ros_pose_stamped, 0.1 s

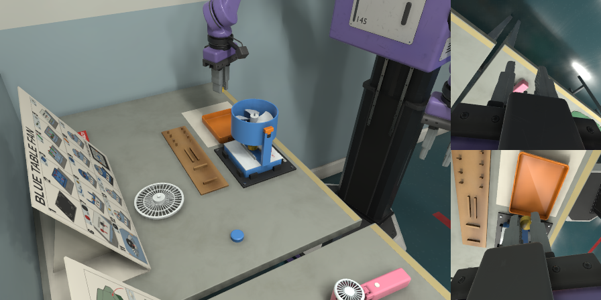R 511 -234 161, 0 0 -100, -98 -20 0, 16. L 410 335 206, 0 0 -100, -30 96 0, 32. Base. Camera 1108 516 668, -50 -61 -61, -77 63 0
right_pose: {position: {x: 0.5111, y: -0.2338, z: 0.1607}, orientation: {x: -0.776, y: 0.631, z: -0.002, w: 0.000}}
right_gripper: {position: 0.0164}
left_pose: {position: {x: 0.4097, y: 0.3346, z: 0.2061}, orientation: {x: 0.150, y: -0.989, z: 0.000, w: 0.002}}
left_gripper: {position: 0.0318}
base: {forward: 0.0000, left: 0.0000, turn_left: 0.000}

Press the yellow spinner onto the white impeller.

right_pose: {position: {x: 0.5193, y: -0.1711, z: 0.1907}, orientation: {x: -0.816, y: 0.578, z: -0.002, w: 0.000}}
right_gripper: {position: 0.0000}
left_pose: {position: {x: 0.4097, y: 0.3345, z: 0.2062}, orientation: {x: 0.150, y: -0.989, z: 0.001, w: 0.002}}
base: {forward: -0.0001, left: 0.0000, turn_left: 0.000}
